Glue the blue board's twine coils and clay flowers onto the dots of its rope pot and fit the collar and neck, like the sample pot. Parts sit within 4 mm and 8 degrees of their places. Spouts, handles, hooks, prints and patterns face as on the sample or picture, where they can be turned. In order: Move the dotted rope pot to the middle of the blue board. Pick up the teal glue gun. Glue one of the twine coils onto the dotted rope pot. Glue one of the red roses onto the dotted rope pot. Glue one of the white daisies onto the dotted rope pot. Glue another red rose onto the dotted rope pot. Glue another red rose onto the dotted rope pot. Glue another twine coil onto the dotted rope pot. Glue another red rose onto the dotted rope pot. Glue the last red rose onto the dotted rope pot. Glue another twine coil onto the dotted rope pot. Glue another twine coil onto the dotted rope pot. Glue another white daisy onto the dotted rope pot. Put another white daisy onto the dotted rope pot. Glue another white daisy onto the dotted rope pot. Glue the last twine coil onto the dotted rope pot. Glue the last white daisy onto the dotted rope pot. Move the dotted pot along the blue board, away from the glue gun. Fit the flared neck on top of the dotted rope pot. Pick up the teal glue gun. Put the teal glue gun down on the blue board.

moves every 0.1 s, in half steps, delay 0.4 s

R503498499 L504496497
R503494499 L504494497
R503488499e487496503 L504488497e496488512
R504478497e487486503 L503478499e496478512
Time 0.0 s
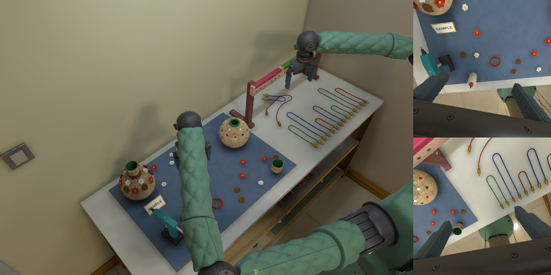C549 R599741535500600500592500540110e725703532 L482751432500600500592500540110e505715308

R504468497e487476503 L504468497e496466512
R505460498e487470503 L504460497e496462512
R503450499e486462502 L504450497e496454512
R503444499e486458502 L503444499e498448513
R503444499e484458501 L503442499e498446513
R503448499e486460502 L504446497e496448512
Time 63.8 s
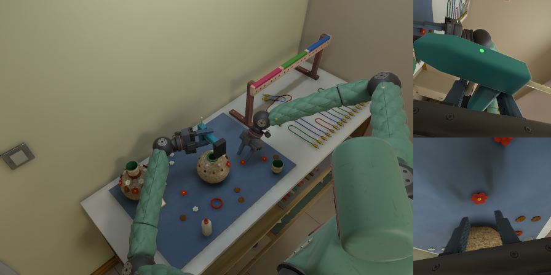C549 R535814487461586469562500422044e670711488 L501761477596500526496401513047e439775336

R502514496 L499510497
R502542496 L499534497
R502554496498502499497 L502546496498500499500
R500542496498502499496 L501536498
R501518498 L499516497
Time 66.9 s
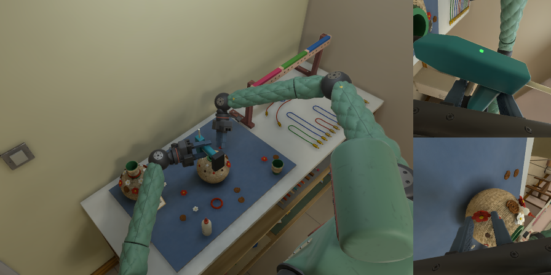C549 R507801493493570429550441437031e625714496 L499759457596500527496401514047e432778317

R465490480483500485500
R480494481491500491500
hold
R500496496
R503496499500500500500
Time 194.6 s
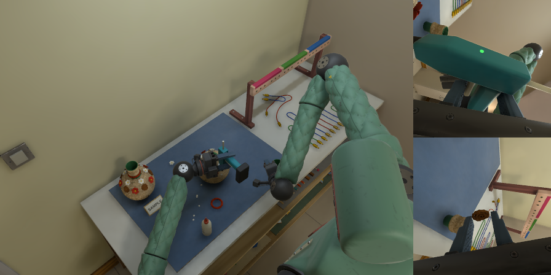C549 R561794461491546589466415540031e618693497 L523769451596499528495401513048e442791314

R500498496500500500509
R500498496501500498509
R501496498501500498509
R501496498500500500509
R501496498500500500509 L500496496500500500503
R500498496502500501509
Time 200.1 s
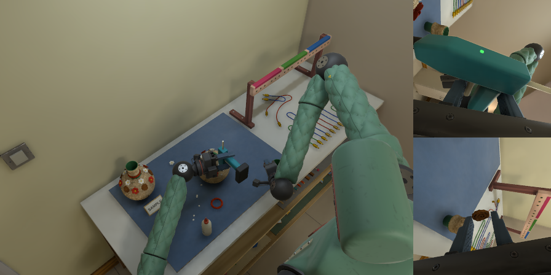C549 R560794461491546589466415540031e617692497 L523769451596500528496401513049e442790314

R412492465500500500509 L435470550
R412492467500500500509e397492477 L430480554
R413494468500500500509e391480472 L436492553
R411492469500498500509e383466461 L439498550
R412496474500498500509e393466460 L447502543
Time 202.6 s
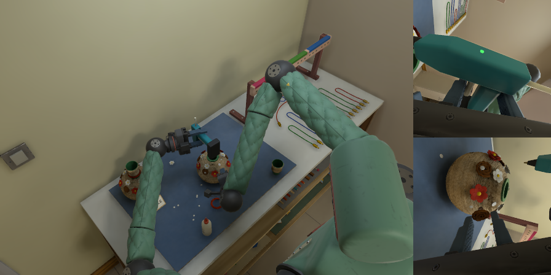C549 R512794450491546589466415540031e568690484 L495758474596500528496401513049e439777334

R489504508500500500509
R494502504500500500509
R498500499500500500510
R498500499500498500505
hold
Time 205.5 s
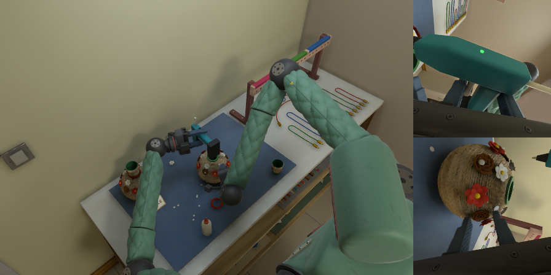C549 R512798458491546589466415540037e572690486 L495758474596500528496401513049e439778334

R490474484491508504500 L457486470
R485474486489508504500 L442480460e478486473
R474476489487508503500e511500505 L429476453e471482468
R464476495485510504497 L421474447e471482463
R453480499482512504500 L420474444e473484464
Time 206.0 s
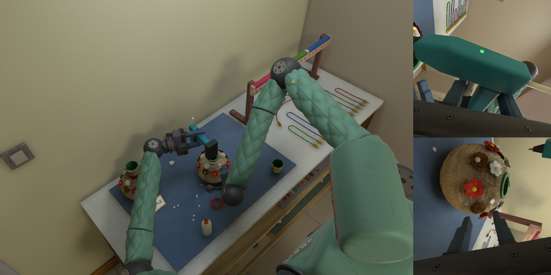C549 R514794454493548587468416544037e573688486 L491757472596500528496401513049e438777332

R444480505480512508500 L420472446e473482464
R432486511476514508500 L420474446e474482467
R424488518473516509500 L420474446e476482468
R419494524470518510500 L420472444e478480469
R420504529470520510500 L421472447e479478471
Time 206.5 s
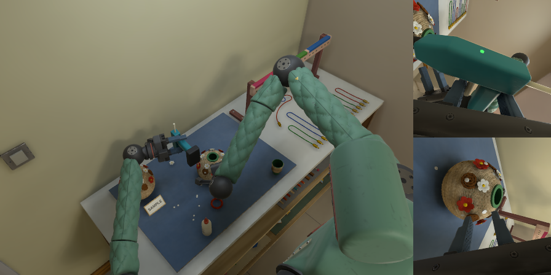C549 R504788453499559581475422557034e575687487 L472752459596500528496401513049e430774321

R421510537470520510503 L427474450e481480475
R425516538470518510500 L437478457e484482483
R429520543470518510500 L450482466
R432528546470518510500 L466484474
R436532548470518512497 L485490486
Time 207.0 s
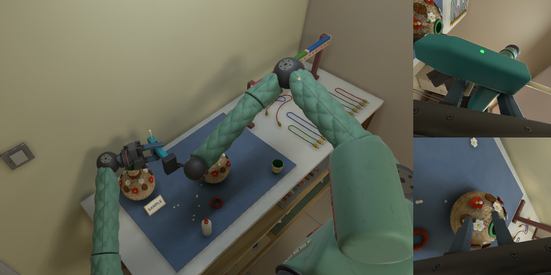C549 R486787458504576565490435576034e576690488 L453746447596499528496401513049e423769309

R440536548470518512500
R444538553470520510500
R447540552472520511500
R449546553472518511500
R454548551472518511500
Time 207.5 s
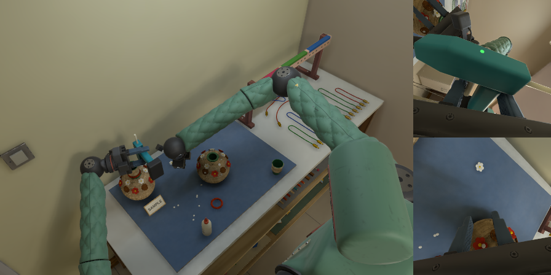C549 R465795470507592539511460591034e575699488 L441743439596499528496401513049e419765302

R464550545473516509503
R474552538476516508500
R484546528481512506500
R489534517486508506497
R496516507
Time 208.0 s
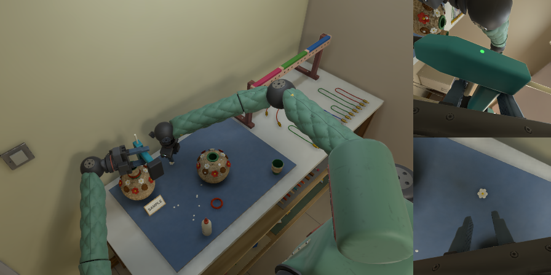C549 R452805483504599516527484595034e572713485 L441743439596499528496401513049e419765302

R502502501499502502500 L503496499
hold
hold
R503498499
hold
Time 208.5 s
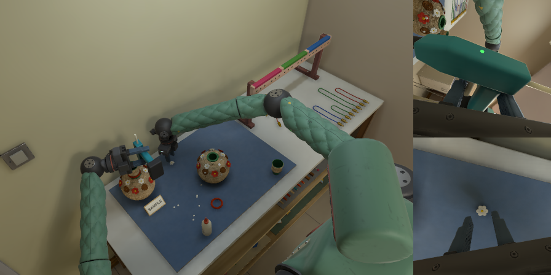C549 R447816489500600500537500593034e570723483 L441743439596499528496401513049e419765302

R503498499500500500503
hold
R503496499500500500497
hold
hold
L506496501
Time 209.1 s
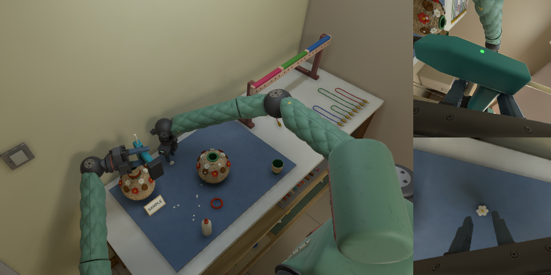C549 R447816489500600500537500593034e570723483 L441743439596499528496401513049e419765302

hold
L506496501
hold
hold
R504526500500500500503
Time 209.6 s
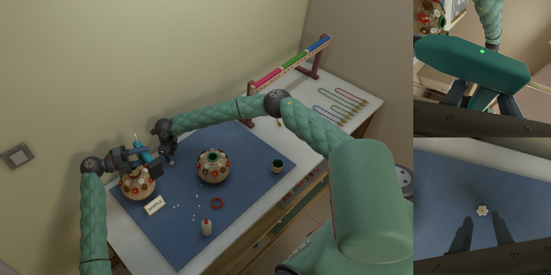C549 R447816489500600500537500593034e570723483 L441743439596499528496401513049e419765302

R504554500500500500497
R505556498
R500528500499500502497
R503510499
hold
R503494499502500501497
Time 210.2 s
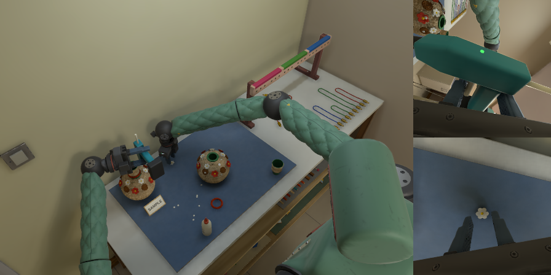C549 R448821489501600500537500593037e569726482 L441743439596499528496401513049e419765303

hold
R502496501500500500497
hold
R503498499500500500497
hold
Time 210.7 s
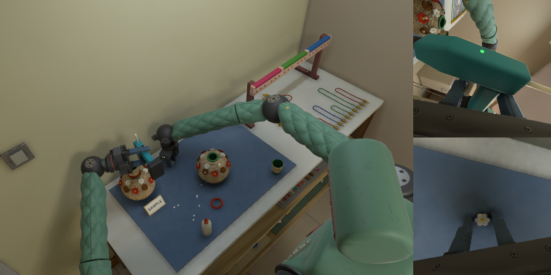C549 R448826489500600500537500593031e568728481 L441743439596499528496401513049e419765302

R503496499500500500497 L504496500
hold
R503496499
R503494499 L506494501
R504482500501500503500 L523488503
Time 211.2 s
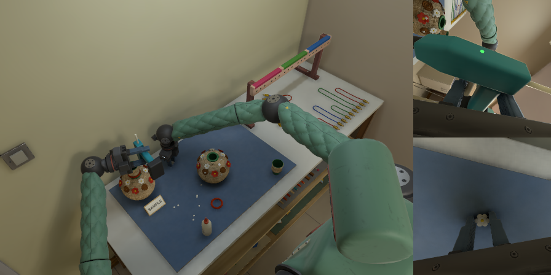C549 R447826489500600500537500593025e568728481 L441743439596499528496401513049e419765303

R510466503503502504496 L546482507
R529450510505506507509 L574488513
R546440516506510510500 L594498518e517518524
R565436522509512513500 L608510521e522524527
R576436522511514514500 L610514522e526528529
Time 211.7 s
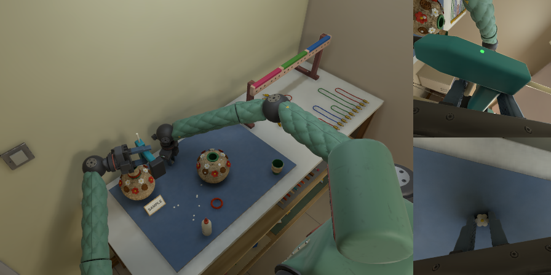C549 R448824489499600500537500593022e569728481 L444742440596499528496401513049e420766303

R585442522511514514509 L608520521e529532530
R590442521510516516509 L610522522499500497500e530532533
R595448516510514516509 L610524522
R595452512512514517509 L609524519
R597452508512514515509 L609528519
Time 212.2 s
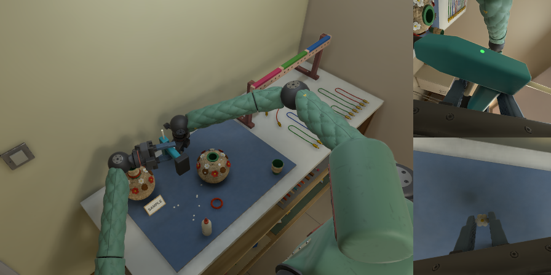C549 R462809494490599509546497589023e587719490 L468744445596500528496401513049e423771305

R597458502511514514509 L605526519e533528537
R600462497511516514509 L606532517e535526538
R598466491511516514509 L597534515
R597468486511514514509 L583538513
R597474481511514514509 L563536509
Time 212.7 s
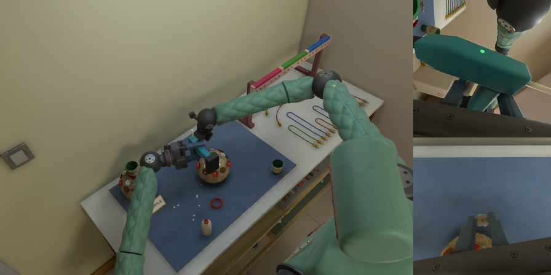C549 R486797498477595521558496581023e617712496 L496751451596499528495401513049e431779311

R597476477512514515509 L538530504
R597480472512514515509 L521522502
R592482468511514514509 L507512499
R581488467509512513509
R561492472506508510509
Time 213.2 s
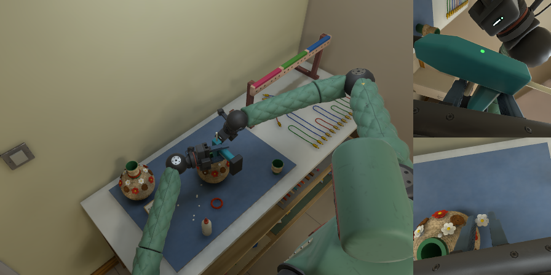C549 R511789495468589533569497573023e647709495 L518761455596499528495401513049e440786318

R545496478505506507509
R522498487503504504509
R507498495502502501509 L499496497
R499498497500500500509
R499496497500500500509
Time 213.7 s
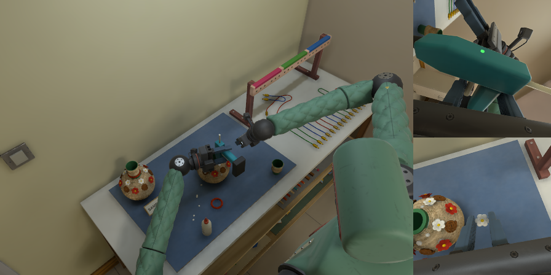C549 R532786489462582544576500565023e671711488 L520764455596499528495401513049e442788318

R502496496500500500509
R502496496500500500509 L502496496500500500495
R500496496500500500509
R499496497500500500509 L499496497500500500495
R499498497500500500509
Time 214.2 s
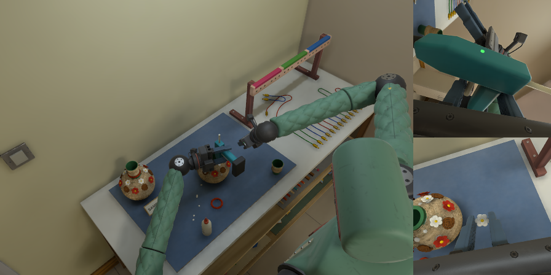C549 R534786488462581545577500564023e674711487 L519764455596499528495401513049e442788318

R499498497500500500509e487496504
R499496497500500500509
R499494497502500501509
R501496498501500498509
R502498496501500498509 L502496496500500500503
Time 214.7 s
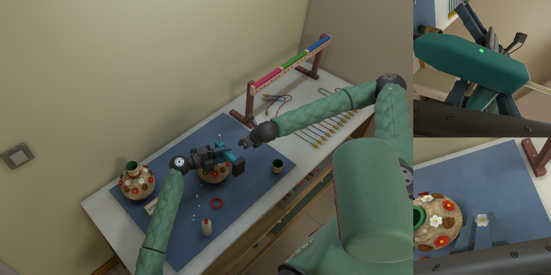C549 R534787488462581545577501564023e675711487 L519764455596499528495401513045e442788318

R499496497500500500509
R499498497500500500509
R499496497500500500509 L499496497500500500497
R500496496500500500509
R500496496502500501509
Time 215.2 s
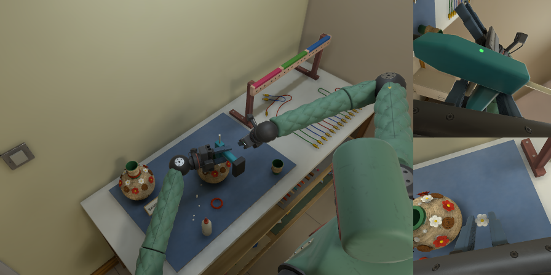C549 R534786488462581545577500564023e674710487 L519764455596499528495401513045e442788318

R501496498502500501509
R501498498500500500509
R499496497500500500509
R500496496500500500509
R500496496500500500509
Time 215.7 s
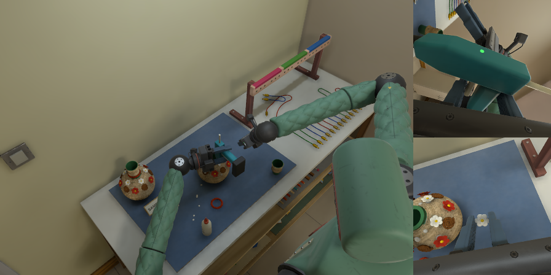C549 R534786488462580545577500564023e674710487 L519764455596499528495401513047e441788318

R499498497500500500509
R499498497500500500509 L500496496500500500496
R501496498500500500509
R502496496500500500509
R499496497500500500509
R499496497500500500509 L499496497500500500503
R499496497500500500509
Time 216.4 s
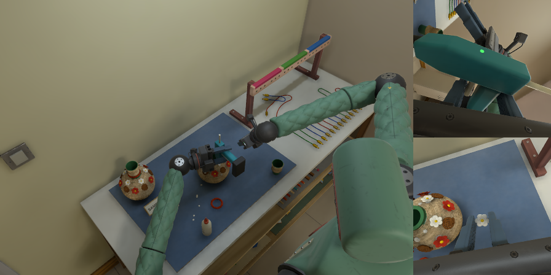C549 R534787488462581545577500564023e674710487 L519764455596499528495401513047e441788318

R500496496500500500509
R500496496502500501509
R501496498502500501509
R501498498500500500509
R499498497500500500509
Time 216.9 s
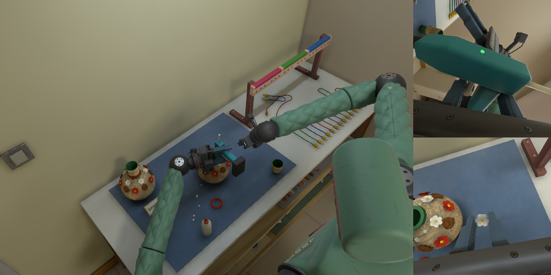C549 R534786488462581545577501564023e674710487 L519764455596499528496401513049e441788318

R499496497501500498509
R499496497501500498509
R500496496500500500509
R500498496500500500509
R502496496500500500509 L502496496
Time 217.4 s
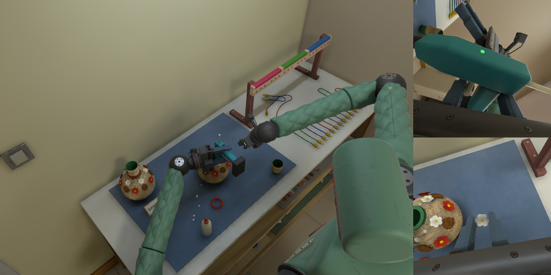C549 R534787488462580545577501564023e674710487 L519764455596499528496401513049e441788318

R501496498500500500509
R501496498500500500509
R499496497500500500509 L497496496
R499496497500500500509
R499498497500500500509 L498496495
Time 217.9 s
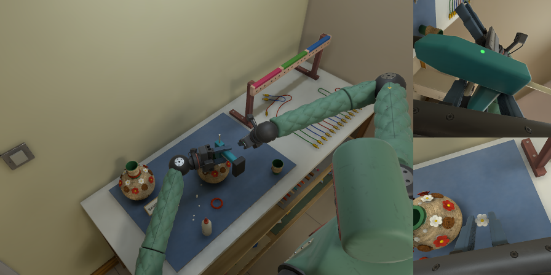C549 R534786488462581545577500564023e674710487 L519764455596499528496401513049e441788318

R499498497502500501509 L500496496
R500496496502500501509
R500496496500500500509
R497496492500500500509 L498488495
R488494483500500500509 L496476494
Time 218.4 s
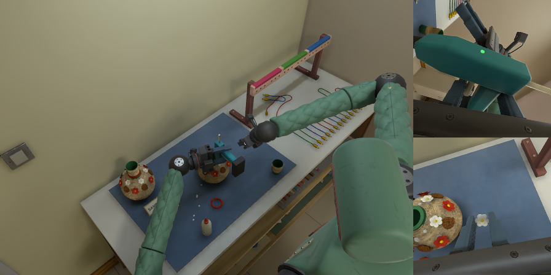C549 R534787488462581545577500564023e674710487 L519764455596499528496401513049e441788318

R479490467500500500509 L488460485e486484502
R469486451501500498509 L476446472e476478490
R461484440501500498509 L462440456e468476475
R453484429500500500509 L453440443e467478463
R449486427500500500509 L446448439e469480455
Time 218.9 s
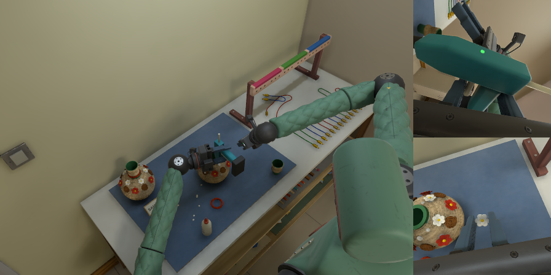C549 R532786486462581545577501564023e673711487 L519761454596499528496401513049e441787318

R447486427500500500509 L449452441e472480457
R447492431500500500509 L456460449e477482462
R450502439500500500509 L468470461e484488474
R457510456500500500509 L480480477e493494487
R468518475500500500509 L490490488e499500497
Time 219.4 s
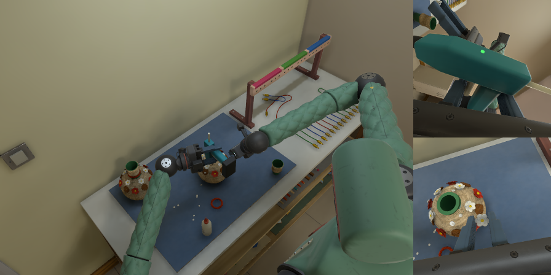C549 R521783470462581545577500564023e658713492 L507748442596500528496401513049e432781309

R482518491500500500509 Le502502505
R496510496500500500509
R501500498499500502509
R502496496500500500509
R500498496500500500509 L502496496
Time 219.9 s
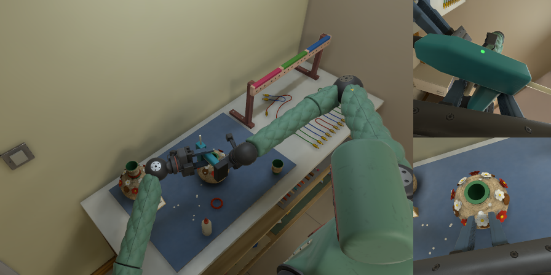C549 R510785459462581545577500564023e639718495 L501743436596499528496401513049e428778301

R499498497502500501509
R501498498502500501509
R501496498500500500509
R499496497500500500509
R499496497500500500509
